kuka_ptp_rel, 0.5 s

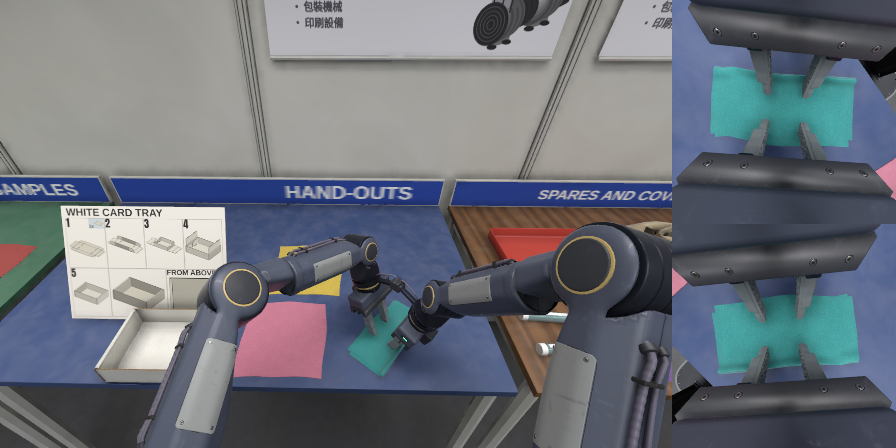R joints -1 40 -3 106 -6 20 -47, 505 -155 820, 23 26 -94, 75 -67 0, 42. L joints -11 79 35 49 -35 74 -91, 546 -109 819, -23 -26 -94, -75 67 0, 42. Torso joints 483. Base. Camera 61 -1 1511, 80 0 -61, 0 -100 0

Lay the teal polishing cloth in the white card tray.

R: PTP_REL {A1 0.15, A2 0.85, A3 0.06, A4 -0.37, A5 0.01, A6 -0.40, A7 -0.02}
R: GRIP(35.1)
L: PTP_REL {A1 -0.11, A2 0.64, A3 -0.18, A4 -0.09, A5 -0.08, A6 -0.52, A7 0.05}
L: GRIP(35.1)
